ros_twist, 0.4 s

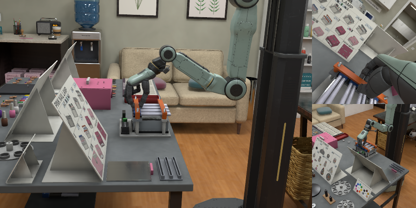R 525 8 122, 4 0 -100, 100 0 4, 15, tips 20 38 149, 30 72 150, 8 72 150, -14 52 67. Base. Camera 594 1609 577, -9 -96 -27, -100 9 4

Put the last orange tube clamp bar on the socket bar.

twist: {linear: {x: 0.000, y: 0.000, z: 0.003}, angular: {x: 0.00, y: 0.00, z: 0.00}}
gripper: {position: 0.015}
thumb: {thumb_x: -0.005, thumb_y: -0.041, thumb_z: 0.011}
index: {index_x: 0.003, index_y: 0.022, index_z: 0.005}
middle: {middle_x: 0.001, middle_y: 0.014, middle_z: 0.006}
ring: {ring_x: 0.000, ring_y: 0.000, ring_z: 0.000}
cmd_vel: {linear: {x: 0.000, y: 0.000}, angular: {z: 0.000}}
